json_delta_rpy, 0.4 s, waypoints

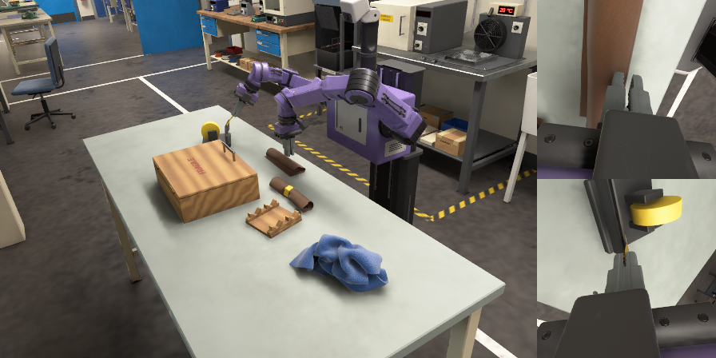R 453 -388 1002, 56 -24 -79, 73 -31 61, 1. L 383 -50 923, 1 0 -100, -100 -3 -1, 9. Base. Camera 1118 1264 1644, -38 -79 -48, -88 47 -8

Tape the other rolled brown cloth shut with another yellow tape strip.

{"right": {"position": {"x": 0.0, "y": -0.1, "z": -0.1}, "rotation": {"roll": -0.1, "pitch": -0.1, "yaw": 0.0}, "grip": 0.00}, "left": {"position": {"x": 0.1, "y": -0.1, "z": -8.3}, "grip": 0.10}, "base": {"forward": 0.1, "left": 0.0, "turn_left": 0.0}}
